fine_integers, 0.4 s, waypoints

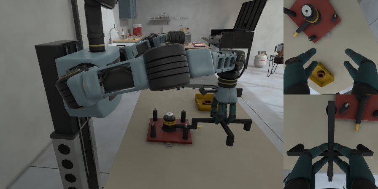R 534 -80 129, 0 0 -100, -7 100 0, 6, tips 19 -11 130, 19 12 131, -19 11 131, -19 -12 130. L 365 173 175, -1 -1 -100, -77 63 0, 70, tips 18 43 131, 19 -43 131, -19 -43 131, -19 43 131. Base. Camera 328 -699 474, -13 92 -38, 99 13 -2
53385,-8029,12915,-1146,31365,31,614,1905,-1058,13020,1857,1176,13056,-1857,1096,13052,-1857,-1155,13016,36456,17299,17498,13398,-28321,66,7013,1842,4310,13070,1857,-4323,13098,-1857,-4341,13081,-1857,4338,13103,0,0,0

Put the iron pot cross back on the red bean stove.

44253,-2854,15255,4117,31161,-35,0,1883,1332,11598,1857,-2286,10684,-1857,-2415,10671,-1857,2192,10748,37228,24903,19458,17925,-25711,-11,7007,1837,4295,13072,1857,-4301,13102,-1857,-4374,13099,-1857,4383,13084,9,5,0
